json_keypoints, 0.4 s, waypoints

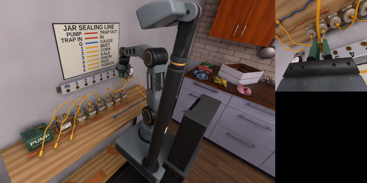R 467 -126 291, 10 5 -99, 23 97 8, 14. Base. Camera -214 551 757, 51 -68 -53, -76 -65 10
{"arm": {"points": [454.9, -132.2, 409.9, 463.1, -142.2, 289.4, 471.0, -109.5, 291.9]}, "base": [0.0, 0.0, 0.000]}

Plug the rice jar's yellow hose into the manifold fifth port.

{"arm": {"points": [513.7, -100.3, 390.8, 528.6, -110.5, 271.7, 528.9, -90.2, 271.8]}, "base": [0.1, 0.0, 0.000]}
